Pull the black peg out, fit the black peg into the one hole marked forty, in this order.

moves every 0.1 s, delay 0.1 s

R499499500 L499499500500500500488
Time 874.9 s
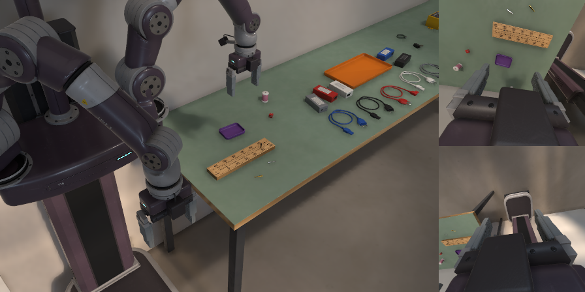C540 R474673384499600500421500439094e421576402 L522677529499600499421499439094e484568501

L503506498
L511517495500500500488
L518529493
L523539492500500499488
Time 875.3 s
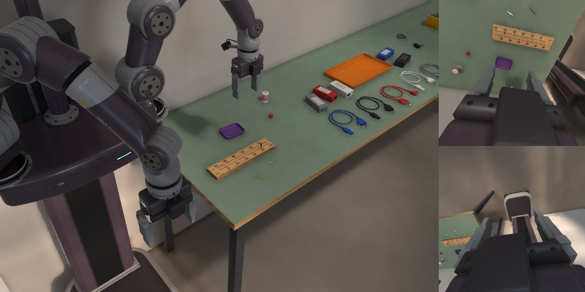C540 R474673385499600500421500439094e421576402 L526684527499600499421498439070e490573503

L524544491
L523547491500501499488
L521547492
L518549492501500498488
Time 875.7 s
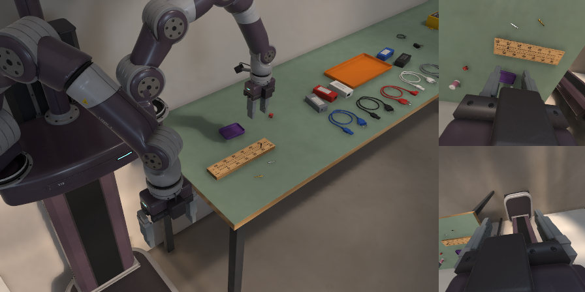C540 R474673385499600500421499439094e421576402 L537704523498600499420498440046e504588506

L514546494
L509541496500500499488
L505532498500500499500
L502522499
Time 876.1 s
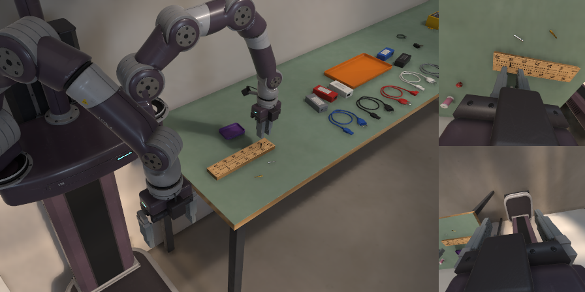C540 R474673384499600500421500439094e421576402 L541721521499600499420499440022e512600507

L499512500
L499506500
hold
L499500500
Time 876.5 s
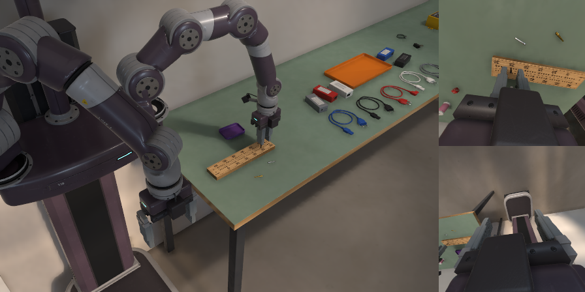C540 R474673384499600500421499439094e421576402 L542726521500600500420500440022e514606508

hold
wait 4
L498498500
hold
L498498500
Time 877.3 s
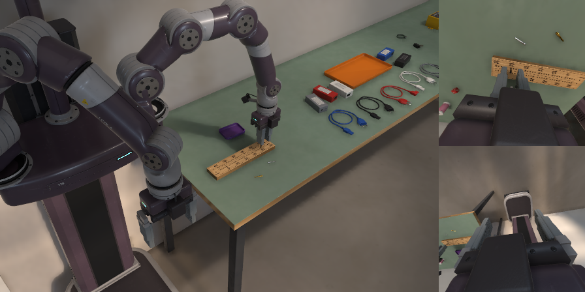C540 R474673384499600500421499439094e421576402 L542726521500600500420500440022e514606508

hold
hold
L498505501
L497511503
L497514503
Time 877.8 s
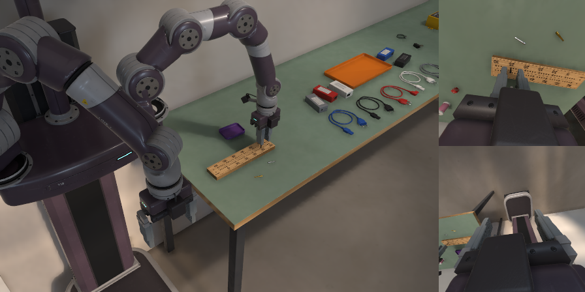C540 R474673384499600500421499439094e421576402 L541728522500600500420500440022e514608508

L498513501
L499510500
L499505499
L499501499
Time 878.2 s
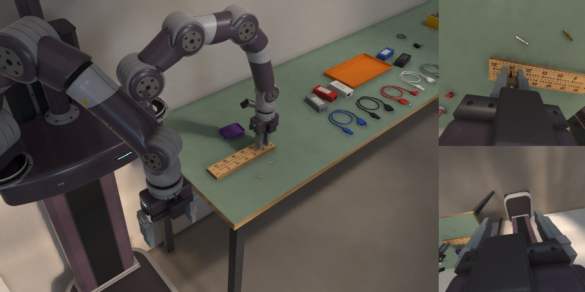C540 R474673385499600500421499439094e421576402 L541733522500600500420500440022e515612509

hold
hold
L499499501500500499478
hold
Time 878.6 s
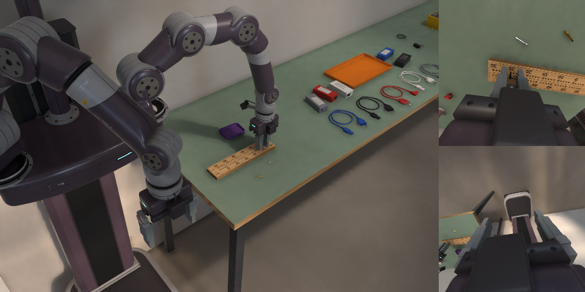C540 R474673384499600500421499439094e421576402 L541734522500600500420500440008e515612509

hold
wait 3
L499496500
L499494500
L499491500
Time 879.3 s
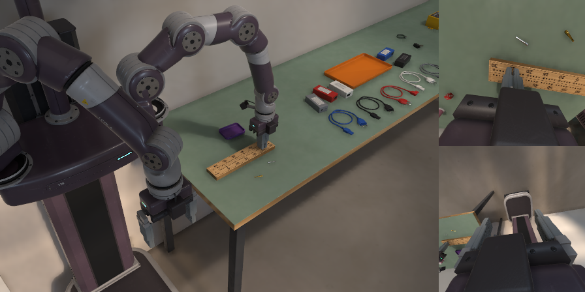C540 R474673385499600500421499439094e421576402 L541733522501600500420500440004e515612509

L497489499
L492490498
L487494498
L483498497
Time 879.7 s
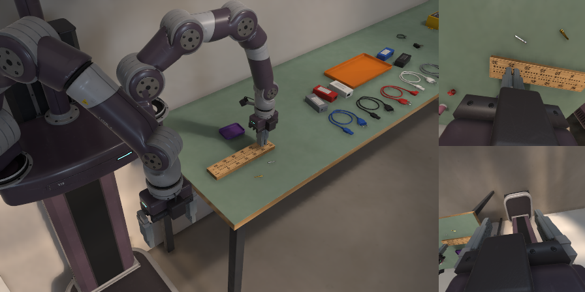C540 R474673384499600500421499439094e421576402 L540730522501600500420501440005e514608509

L482501497500500501500
L488502498
L494502499
L497501500
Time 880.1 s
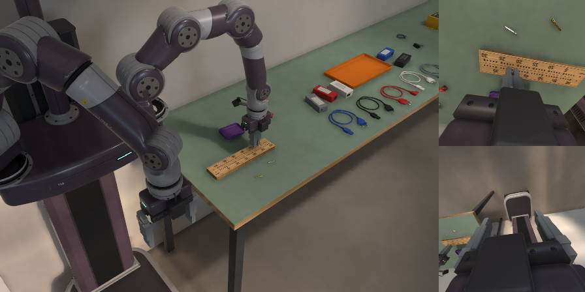C540 R474673385499600500421499439094e421576402 L534730521500600500420500440004e512607509

L498501500
hold
hold
hold
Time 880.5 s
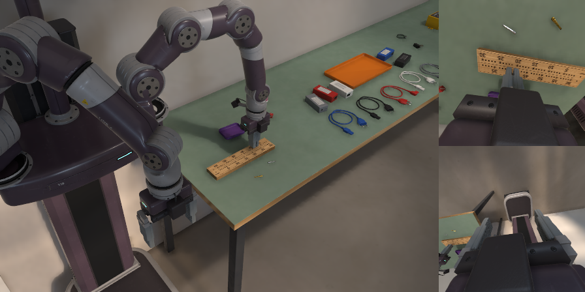C540 R474673385499600500421499439094e421576402 L533731521500600500420500440004e512607510

L500499500
L500500500
L499501500
L499502500
L499502500
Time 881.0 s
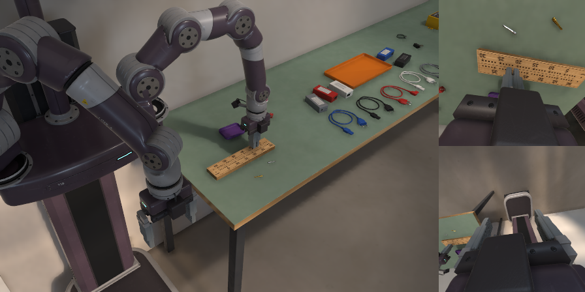C540 R474673385499600500421499439094e421576402 L533731521500600500420500440004e512608510

L499502499
hold
L499501500
hold
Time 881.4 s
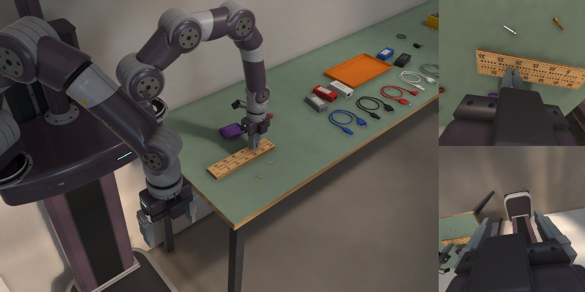C540 R474673385499600500421499439094e421576402 L533732521500600500420500440004e513609510

hold
hold
L499501500
L499503500
L499503500
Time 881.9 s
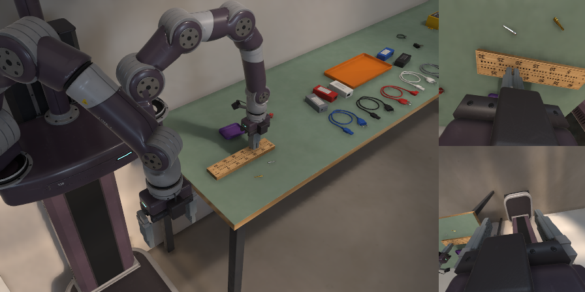C540 R474673384499600500421499439094e421576402 L533733521500600500420500440004e513609510

hold
L499501500
hold
hold
L499500500500500500518
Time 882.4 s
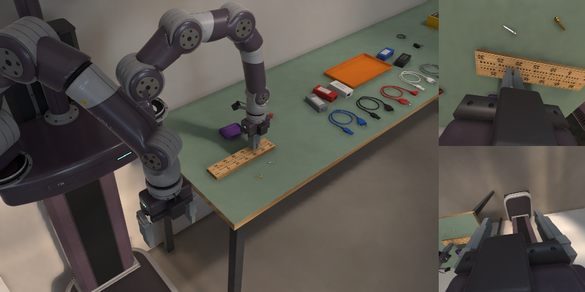C540 R474673384499600500421499439094e421576402 L533733521500600500420500440004e513610510

L499499500500500500531
L499494500
L499487500500500499530
L498477499
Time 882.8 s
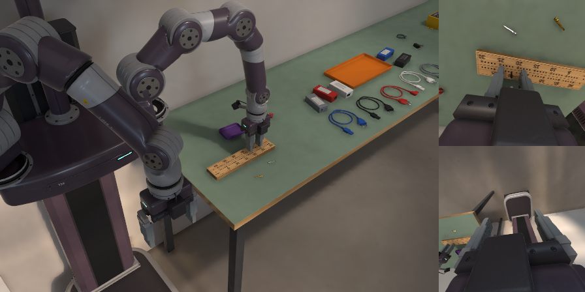C540 R474673385499600500421499439094e421576402 L533732521500600500420500440049e513609510

L498468500500500500531
L499461500
L499457500
L499458500
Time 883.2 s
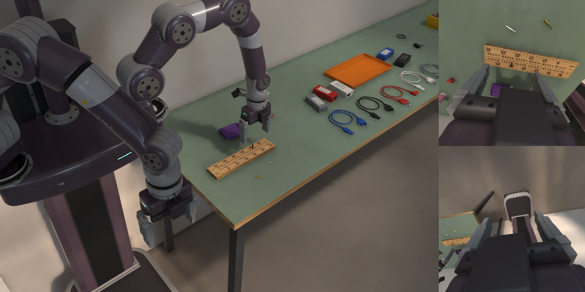C540 R474673384499600500421499439094e421576402 L533718521501600500420501440094e509598508

L499464500
L499474500
L499484500
L499492500
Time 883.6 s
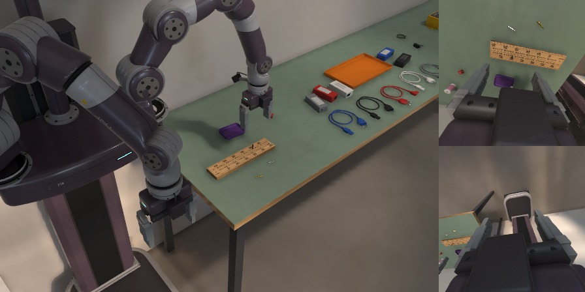C540 R474673384499600500421499439094e421576402 L533704521501600500420501440094e503587505

hold
hold
hold
hold
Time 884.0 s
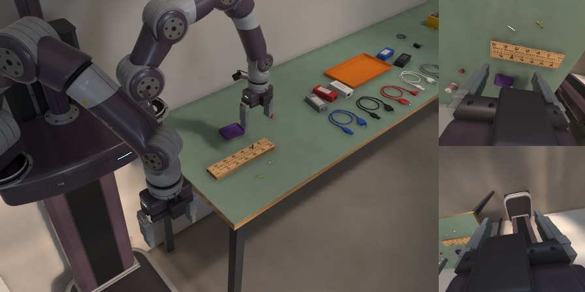C540 R474673385499600500421499439094e421576402 L533704521500600500420500440094e502586504

hold
hold
hold
hold
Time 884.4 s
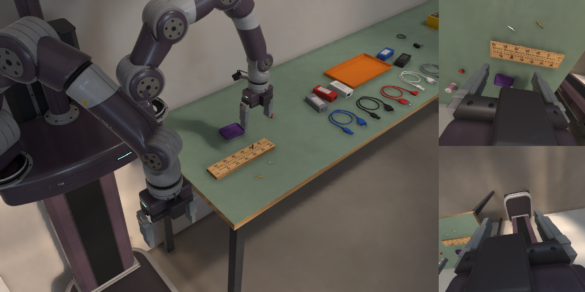C540 R474673385499600500421499439094e421576402 L533704521500600500420500440094e502586504

hold
hold
hold
hold
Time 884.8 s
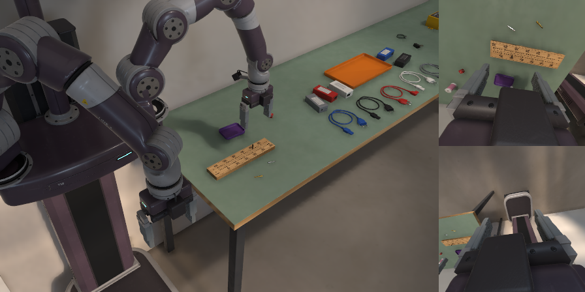C540 R474673385499600500421499439094e421576402 L533704521500600500420500440094e502586504

done
